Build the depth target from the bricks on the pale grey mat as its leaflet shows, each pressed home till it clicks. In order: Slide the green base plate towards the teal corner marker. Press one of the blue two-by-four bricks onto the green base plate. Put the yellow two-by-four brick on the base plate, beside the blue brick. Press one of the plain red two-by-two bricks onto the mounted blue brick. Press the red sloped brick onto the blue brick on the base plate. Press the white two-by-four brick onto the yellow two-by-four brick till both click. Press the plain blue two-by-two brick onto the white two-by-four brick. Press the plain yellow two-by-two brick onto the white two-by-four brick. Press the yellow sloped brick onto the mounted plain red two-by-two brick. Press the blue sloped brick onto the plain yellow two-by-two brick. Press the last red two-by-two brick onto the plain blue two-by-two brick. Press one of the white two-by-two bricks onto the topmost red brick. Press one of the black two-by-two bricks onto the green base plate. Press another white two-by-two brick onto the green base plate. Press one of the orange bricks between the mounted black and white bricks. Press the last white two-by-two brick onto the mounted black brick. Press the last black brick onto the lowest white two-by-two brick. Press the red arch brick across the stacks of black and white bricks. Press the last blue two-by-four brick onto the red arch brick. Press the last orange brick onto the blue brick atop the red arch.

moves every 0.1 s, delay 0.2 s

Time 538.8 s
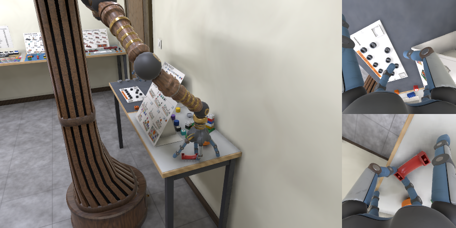C527 R537710540498600499491501600025t500479678i626500673m500523678r384500677e477570493 L439685794500600500571500571040t500530679i646500657m500470678r354500657e359548789

Rt500499500i501500500m500501500
hold
Rt500499499m499501499
Rt500499499m500502499
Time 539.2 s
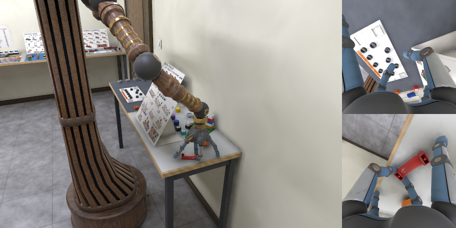C527 R537710540498600499491501600028t500476678i624500674m500524678r384500677e477570493 L439685794500600500571500571040t500530679i646500657m500470678r354500657e359548789

Rt500496500m500504500r498500499
R500500500t500496500m500504500
Ri504500498r493500497
Rt500498500i512500492r485500491
